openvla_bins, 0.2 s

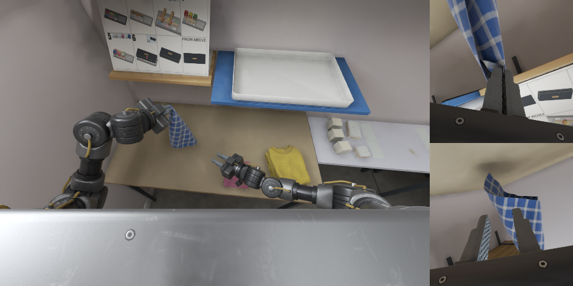R 8 73 790, -73 -32 60, -64 62 -45, 30. L -181 -131 632, 28 -43 86, -64 -75 -17, 2. Base. Head 0 60. Camera 1620, 0 -50 -87

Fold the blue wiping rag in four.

128 128 128 128 128 128 69 129 128 128 124 135 118 11 128 128 128 128 128
